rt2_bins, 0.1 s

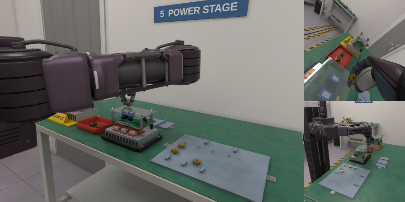R 517 37 125, -1 -1 -100, 7 100 -1, 14, tips 13 27 104, 20 52 105, 5 54 104, -8 33 53, -18 33 48. Base. Camera -59 -476 324, 80 55 -24, 57 -82 2

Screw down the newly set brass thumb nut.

0 128 128 128 128 127 93 254 128 129 127 128 128 128 128 128 128 128 128 127 128 128 128 128 128 128
